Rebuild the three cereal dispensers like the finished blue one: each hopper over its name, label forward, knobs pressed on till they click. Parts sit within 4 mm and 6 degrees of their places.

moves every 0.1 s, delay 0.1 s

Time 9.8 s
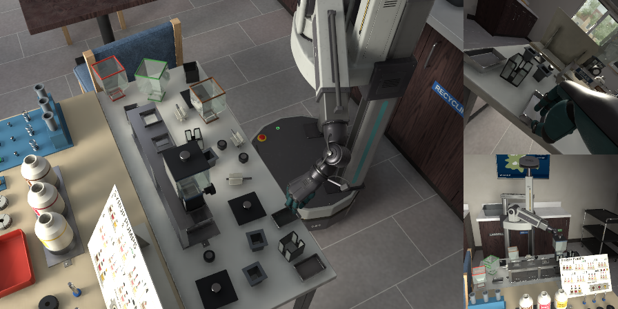C553 R553821436491599494413489453014t515535622i524564623m506563623r491531578l482532570e579763478

R499513501t500501500l500500501
R499506501t501507498i499496499m500496499r500499498l501500499
Rt500499500i500498499m500499500r501500500l501500500
Ri500499500
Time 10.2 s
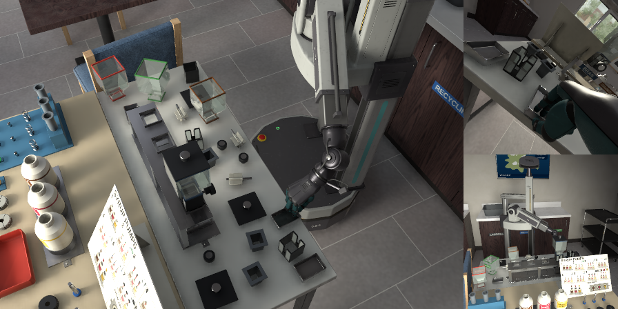C553 R553825436491599495413489453007t516539621i523561622m506561622r491531578l482532569e579766478

Rt499499501i501500500m500499501
Rt500502501m500496501r499500500
Rt500504500i500498499m500495500
Rt500504500i500499500m500494500
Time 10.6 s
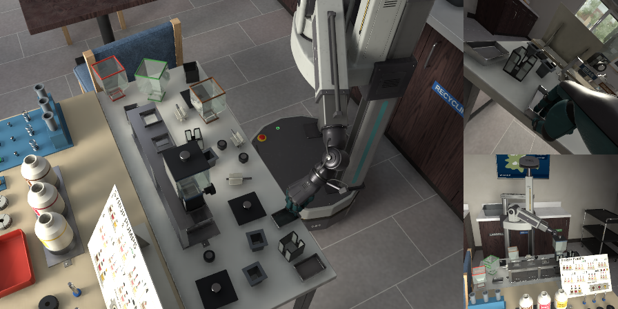C553 R553824436491599495413489453005t515538622i524560622m506557623r491531578l482532570e579766478

Rt500504500m500494500
R499500500t500504500m500497500
Rt500499500i500498500m500500499
R499500501i500496499
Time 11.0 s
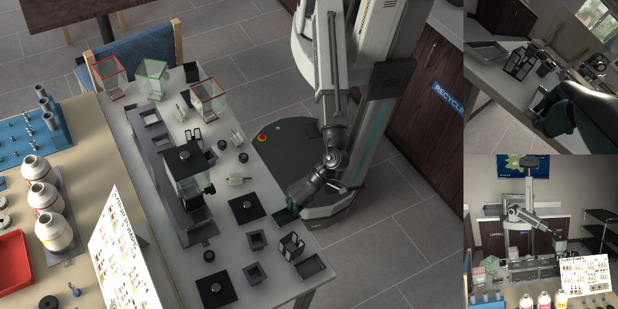C553 R553824436491599495413489453002t515540623i524559622m507555624r491531578l482532570e579766478

Ri500495499
Ri500496499
Ri500496499
Rt501509497i499498499m499496498r500500498
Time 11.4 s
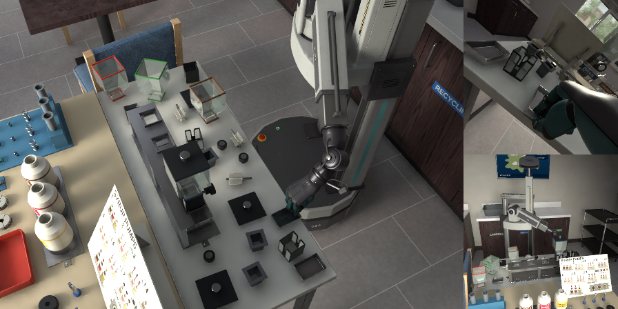C553 R553825436491599495413489453002t515538622i524555621m507555623r491531578l482532570e579766478

Rt502517493i498495498m499492496r501499496l501500497
Rt503522490i497492497m499490495l502499496
Rt503520491i498491497r500499496l502499496
Rt502518491m499490495r500499496l502499496
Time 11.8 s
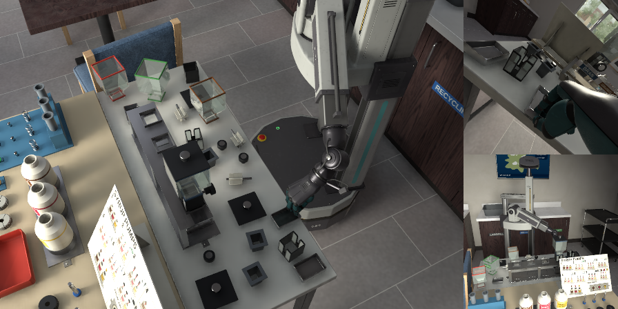C553 R553825436491599495413489453000t515541621i523555621m506554622r492530575l483531566e579766478

Rr500499496l501499496
Rr500499496l501499496
Rr500499496l501500497
R498492501r500499496l500500497
R495480502r500499496
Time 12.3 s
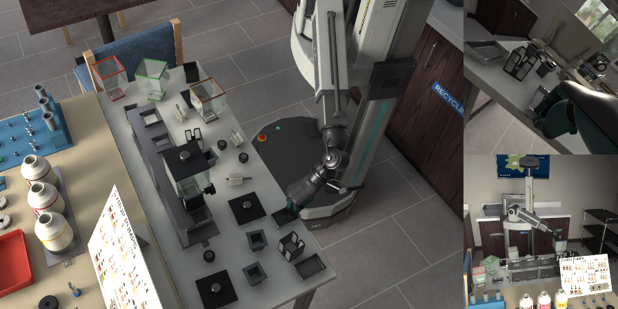C553 R553824436491599495413489453000t515541621i524554621m506554622r492529570l484530560e579765478

R485472507r500499496l500501498
R469471513
R455474519500500501500t502518492r500500497l500501499
R447478522
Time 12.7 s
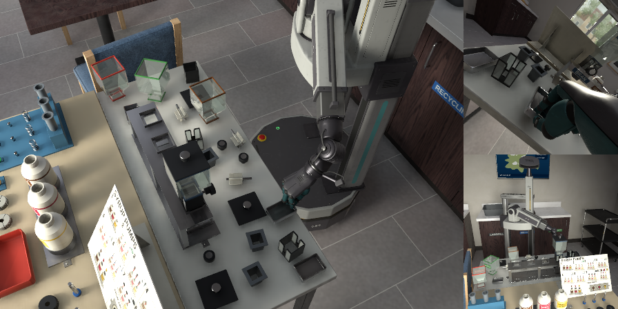C553 R544813440491599495413490453000t515541621i524554621m506554622r492528566l483531558e569755483

R444483523499500502500
R443487523499501502500r500501497
R443491524499501502500
R443495526
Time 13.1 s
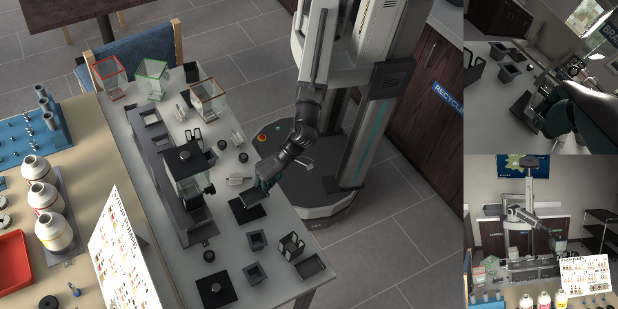C553 R520807449490599494412488453000t515541621i524554621m506554622r492529565l483531557e551751492

R443502528499501502500
R445509529
R449515530499501502500
R453521531499501503500
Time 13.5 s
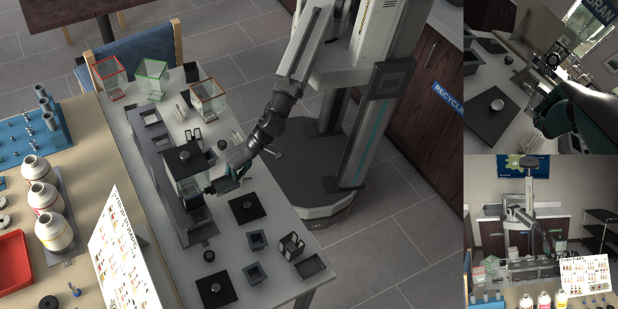C553 R496808461488599493412486454000t515541621i524554621m506554622r492529564l483531557e533754502

R461523526
R471521517
R482515509
R492508504
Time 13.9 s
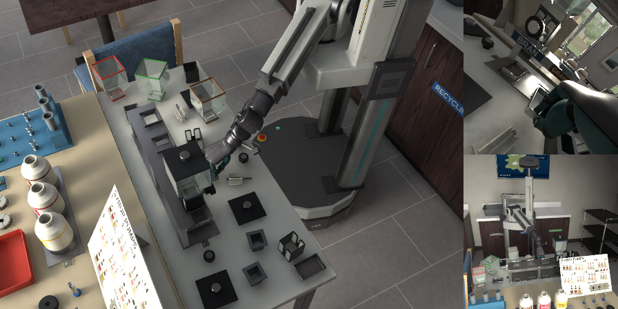C553 R482817470486599492412484455000t515541621i524554621m506554622r492529564l483531557e523761508

hold
hold
hold
R498502499501501497500
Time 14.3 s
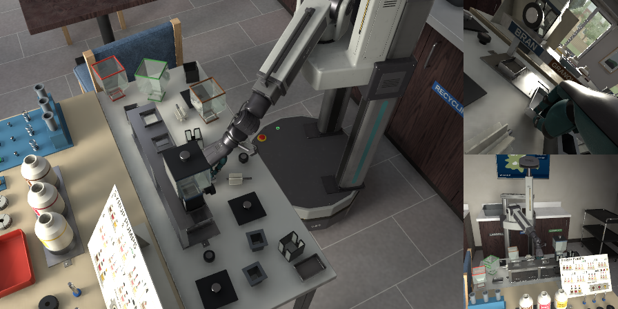C553 R481818471486599492412484455000t515541621i524554621m506554622r492529564l483531557e523762508

R498504498501501495500
R499505499501501496500
R500506501
R500506501t501517492i498490496
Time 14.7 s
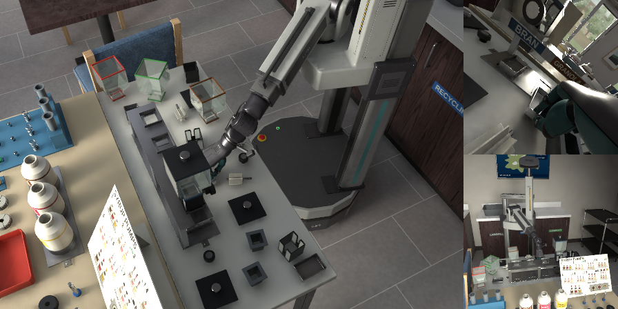C553 R481820470491599494411489456000t515541621i524554621m506554622r492529564l483531557e521763507

R499506500
hold
R499501501
hold
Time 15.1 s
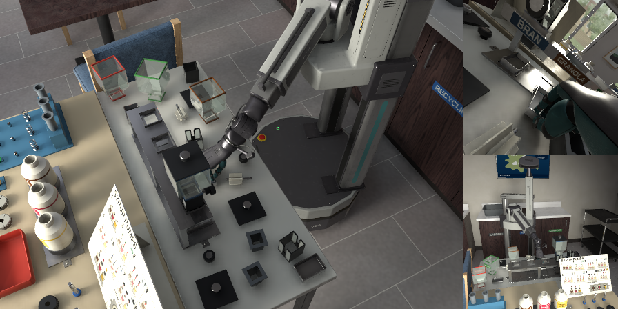C553 R481822470491599494411489456000t515541621i524554621m506554622r492529564l483531557e521764506

R499500501
hold
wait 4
R493500498
R487500494
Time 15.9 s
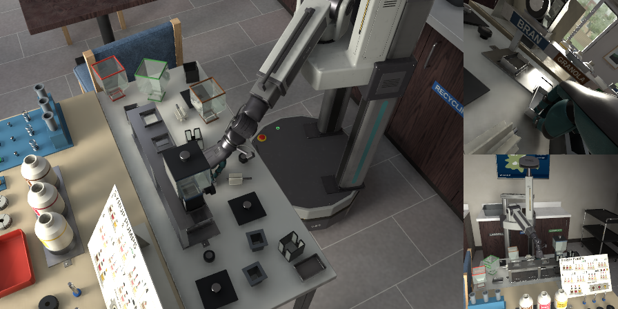C553 R480823470491599494411489456000t515541621i524554621m506554622r492529564l483531557e521764506

R482500492501501499500
R480499491
R481499492500501500500
R485499494500501500500t501513495i498493498m499492497
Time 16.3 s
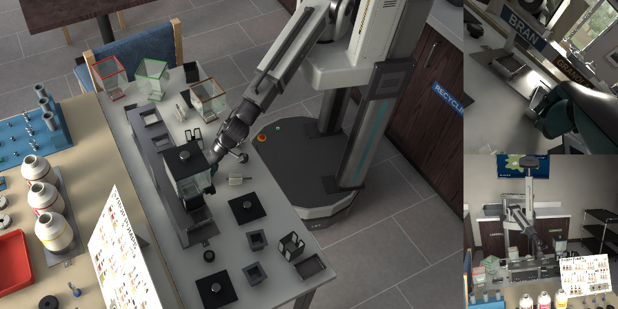C553 R473823466492600495410491457000t515541621i524554621m506554622r492529564l483531557e513764501

R491499497t500505498i499498499m500497499r500500499
Rt500499500i500501500m500501500r500500499l500500499
R499500500500500500500r499500500l499500500
Ri500501500m500501499r499500500l500500501
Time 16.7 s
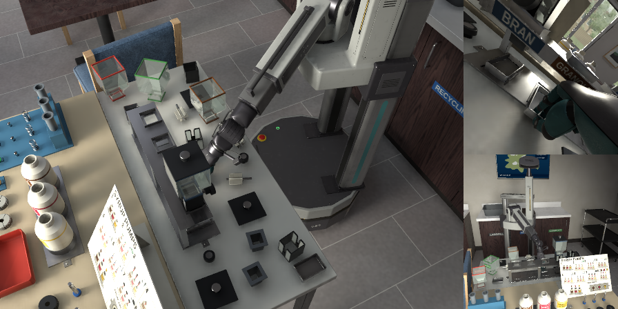C553 R471823465492600496410491457001t515539622i524555621m506555623r492529564l482531556e512764500

Rt500500499i500501500m500501499r500500501l501500501
R499499501t500498500i500503501m500503500r501500500l501500500
Rt500494500i500506501m500505501r500500503l500500502
Rm500505501r499501507l500499506
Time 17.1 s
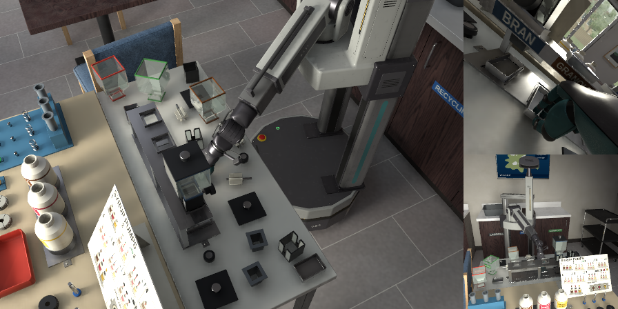C553 R470822465492600496410491457005t515538622i524558622m506557622r493529565l483531557e512764500

Rt500497500r499501506l500500506
Rl500501508
Rm500501500r500501503l500501505
R499500501500500501500r500501503
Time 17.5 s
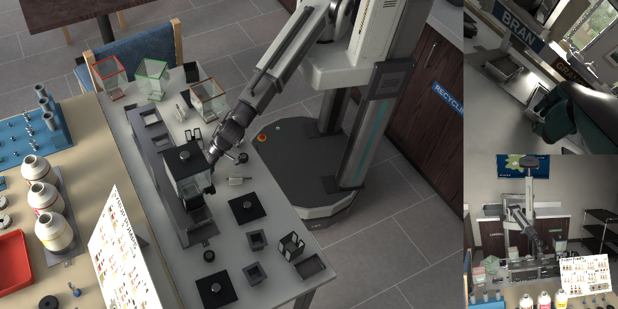C553 R470822465492600496410491457013t515533622i524561623m506562623r492530573l482531565e512764500

R498500501498500505500r500501503l500501502
R497499500495500510500r500501503l500501502
R497499500494500513500l500501502
R497500499493500514500r500500502l500501504
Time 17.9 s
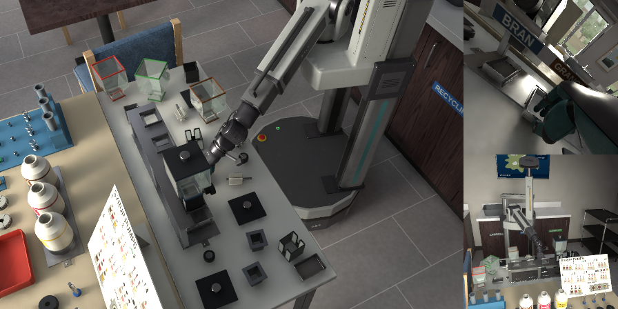C553 R469822465479597490412477458013t515533622i524561623m506562623r492531576l482532568e515768502

R496500499493500514500
R495500499493500514500l500500502
R494500498493500513500
R492500496493500512500
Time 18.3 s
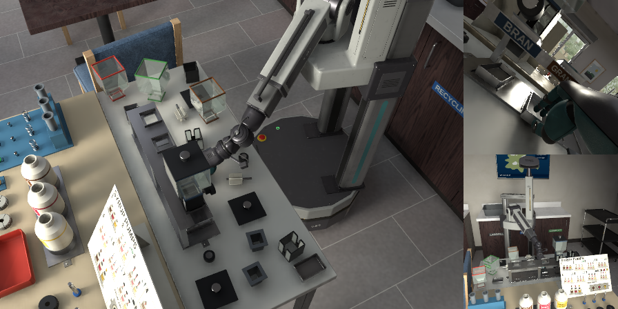C553 R467822463461590481419456461013t515533622i524561623m506562623r492531578l482532570e520775504

R490501495495500509500
R490501495497500506500
R493501498
hold
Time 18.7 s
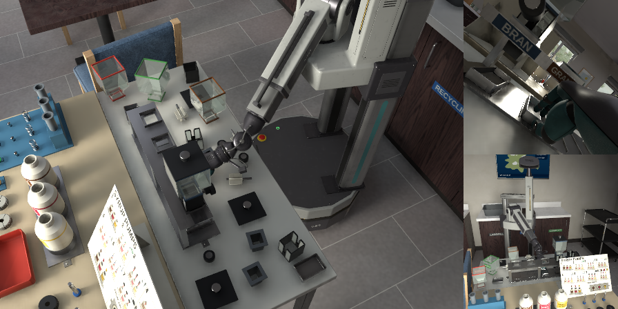C553 R463822461452585477423447463013t515533622i524561623m506562623r492531578l482532570e519780503

hold
R510493506
R523486509t500498500i500502500m500502500
R534483501502502498500t500495500i500506500m500505500
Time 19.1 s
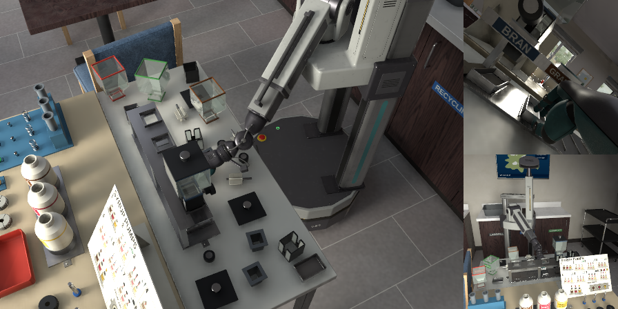C553 R468819463452585477424447463014t514533622i524562623m506563623r492531578l482532570e523777505

R540483487503503497500t501492500i500509500m500508500
R542485471503502495500t501490500i500511500m500510500
R540486460503501494500t500489500i500511500m500511500
R536487453503499494500t500489500i500511500m500511500
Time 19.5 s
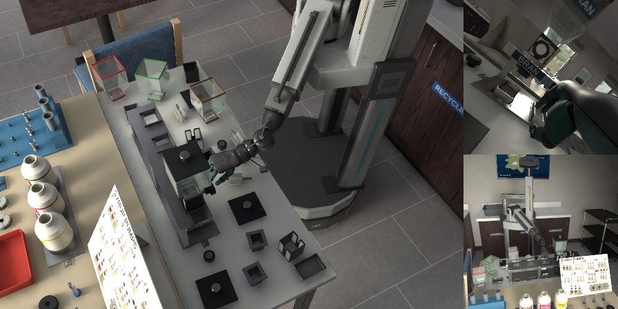C553 R484813455456588481420452464033t515524622i524572623m506572623r492531578l482532570e534771499

R532488450502499494500t500488500i500510500m500511500
R529489448502499493500t500488500i500510500m500510500
R527490446502499492500t500489500i500510499m500510500
R524491445502499492500
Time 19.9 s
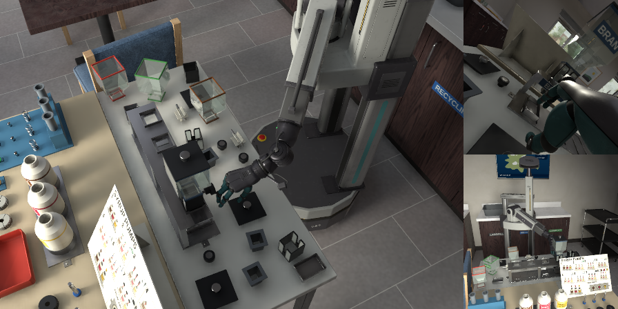C553 R499808430465593485416462462065t515507622i524588623m506588623r492531578l482532570e545762474

R521492444502498491500
R519493444503498491500
R517494443503498490500
R515495443503498490500
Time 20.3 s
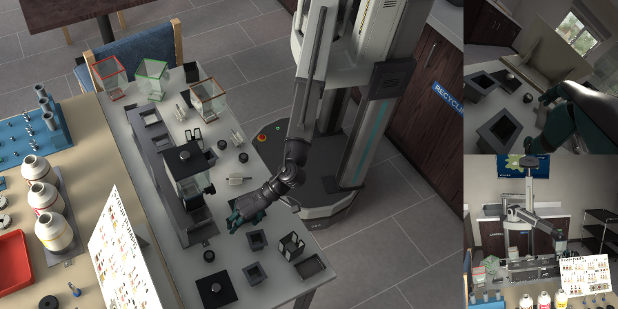C553 R508806409476596489413473459071t515504622i524591623m506591623r492531578l482532570e547758456

R513496443504498490500
R511498446505498489500
R508502451505498488500
R504507465504498490500
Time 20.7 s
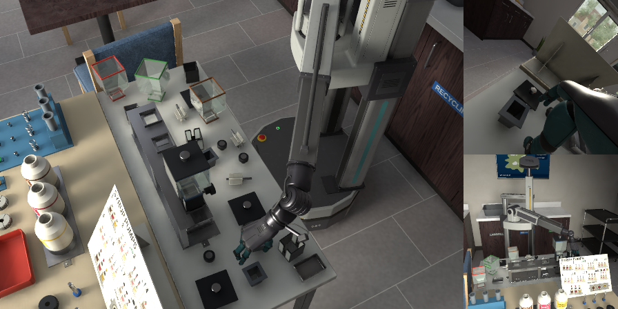C553 R514805385491600495411490456071t515504622i524591623m506591623r492531578l482532570e546752430

R500510481503499493500
R498507494502500496500
hold
hold
